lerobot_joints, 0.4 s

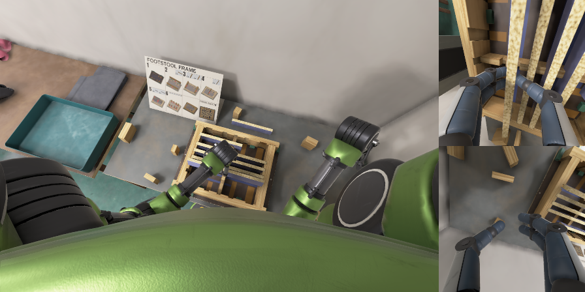R joints 32 -14 140 -29 -96 -142, 303 -423 1113, 0 0 -100, -15 99 0, 22, tips 0 -20 145, 12 18 147, -12 19 147. L joints -47 -8 100 -10 -71 -148, 306 -27 905, -29 5 -96, 91 -29 -29, 10, tips 0 12 145, 12 -15 146, -12 -15 146. Torso joints 799. Base. Head 0 69. Camera 88 -1 1778, 36 0 -93, 0 -100 0
{"right_j1.pos": 32.0, "right_j2.pos": -13.7, "right_j3.pos": 139.5, "right_j4.pos": -29.3, "right_j5.pos": -96.2, "right_j6.pos": -141.5, "right_grip.pos": 17, "right_thumb_x.pos": 0.0, "right_thumb_y.pos": -20.2, "right_thumb_z.pos": 145.0, "right_index_x.pos": 11.5, "right_index_y.pos": 18.5, "right_index_z.pos": 146.6, "right_middle_x.pos": -11.5, "right_middle_y.pos": 18.6, "right_middle_z.pos": 146.6, "left_j1.pos": -46.7, "left_j2.pos": -7.9, "left_j3.pos": 100.2, "left_j4.pos": -10.1, "left_j5.pos": -71.5, "left_j6.pos": -148.4, "left_grip.pos": 8, "left_thumb_x.pos": 0.0, "left_thumb_y.pos": 12.2, "left_thumb_z.pos": 144.7, "left_index_x.pos": 11.5, "left_index_y.pos": -14.7, "left_index_z.pos": 146.4, "left_middle_x.pos": -11.5, "left_middle_y.pos": -14.8, "left_middle_z.pos": 146.3, "t1.pos": 798.7, "forward.pos": 0.0, "left.pos": 0.0, "turn_left.pos": 0.0, "pan.pos": -0.1, "tilt.pos": 68.8}

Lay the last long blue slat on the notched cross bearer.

{"right_j1.pos": 31.9, "right_j2.pos": -13.7, "right_j3.pos": 139.5, "right_j4.pos": -29.4, "right_j5.pos": -96.2, "right_j6.pos": -141.5, "right_grip.pos": 17, "right_thumb_x.pos": 0.0, "right_thumb_y.pos": -20.6, "right_thumb_z.pos": 145.3, "right_index_x.pos": 11.5, "right_index_y.pos": 18.7, "right_index_z.pos": 146.7, "right_middle_x.pos": -11.5, "right_middle_y.pos": 18.9, "right_middle_z.pos": 146.7, "left_j1.pos": -47.5, "left_j2.pos": -7.0, "left_j3.pos": 98.6, "left_j4.pos": -11.8, "left_j5.pos": -71.7, "left_j6.pos": -147.6, "left_grip.pos": 0, "left_thumb_x.pos": 0.0, "left_thumb_y.pos": -9.0, "left_thumb_z.pos": 134.6, "left_index_x.pos": 11.5, "left_index_y.pos": 5.2, "left_index_z.pos": 137.4, "left_middle_x.pos": -11.5, "left_middle_y.pos": 5.0, "left_middle_z.pos": 137.4, "t1.pos": 798.7, "forward.pos": 0.1, "left.pos": 0.0, "turn_left.pos": 0.0, "pan.pos": -0.1, "tilt.pos": 68.7}
